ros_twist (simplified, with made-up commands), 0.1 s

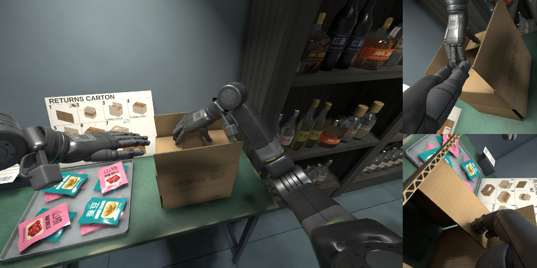R 530 -244 962, 26 -10 -96, 35 94 0, 96, tips 15 -12 122, 21 106 124, 4 107 125, -12 107 122, -28 104 102. L 439 8 1027, 7 -11 -99, -44 89 -13, 30, tips 56 -104 74, 27 -143 97, 4 -154 102, -18 -145 97, -40 -122 85. Base. Head -27 35. Camera 103 -41 1367, 69 -38 -62, -46 -89 3

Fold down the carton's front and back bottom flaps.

right_twist: {linear: {x: 0.000, y: 0.003, z: 0.001}, angular: {x: 0.00, y: 0.00, z: 0.00}}
right_gripper: {position: 0.096}
right_thumb: {thumb_x: 0.000, thumb_y: -0.011, thumb_z: -0.010}
right_index: {index_x: 0.000, index_y: 0.000, index_z: 0.000}
right_middle: {middle_x: 0.000, middle_y: 0.000, middle_z: 0.000}
right_ring: {ring_x: 0.000, ring_y: 0.000, ring_z: 0.000}
right_little: {little_x: 0.000, little_y: 0.000, little_z: 0.000}
left_twist: {linear: {x: -0.102, y: -0.042, z: 0.008}, angular: {x: -0.56, y: -0.32, z: 0.26}}
left_gripper: {position: 0.030}
left_thumb: {thumb_x: 0.000, thumb_y: 0.000, thumb_z: 0.000}
left_index: {index_x: 0.000, index_y: 0.000, index_z: 0.000}
left_middle: {middle_x: 0.000, middle_y: 0.000, middle_z: 0.000}
left_ring: {ring_x: 0.000, ring_y: 0.000, ring_z: 0.000}
left_little: {little_x: 0.000, little_y: 0.000, little_z: 0.000}
cmd_vel: {linear: {x: 0.000, y: 0.000}, angular: {z: 0.00}}
head: {pan: 0.00, tilt: 0.00}
